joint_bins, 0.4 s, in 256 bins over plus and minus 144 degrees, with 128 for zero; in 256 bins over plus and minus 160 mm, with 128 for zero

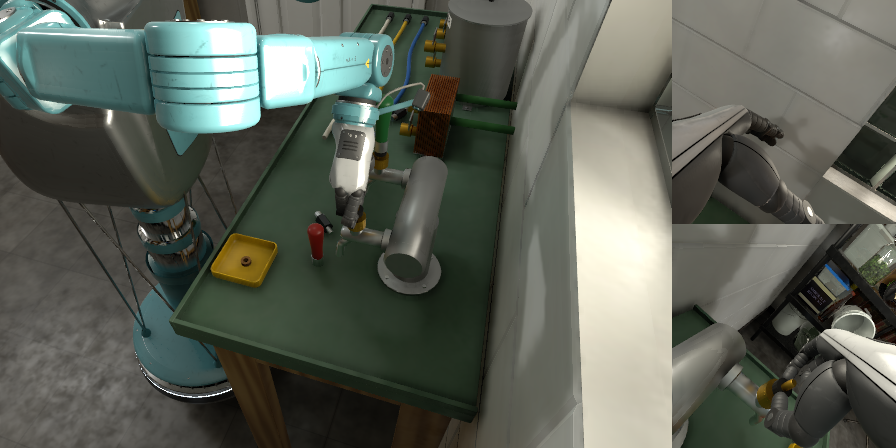R joints 111 32 -119 100 92 -104 168, 454 -263 199, 1 0 -100, -25 -97 -1, 6, tips 17 32 106, 18 62 108, 6 44 63. L joints 77 8 -29 123 30 -101 109, 486 -3 551, 36 -86 -35, -92 -38 -1, 96, tips 15 12 123, 21 -106 124, 4 -106 125. Torso joints 337. Base. Camera 453 -746 704, -4 68 -74, 100 4 -2

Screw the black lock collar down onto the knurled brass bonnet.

128 128 128 127 129 127 129 0 128 128 128 128 128 128 128 128 128 128 128 128 128 128 128 128 255 128 128 128 128 128 128 128 128 128 128 128 128 128
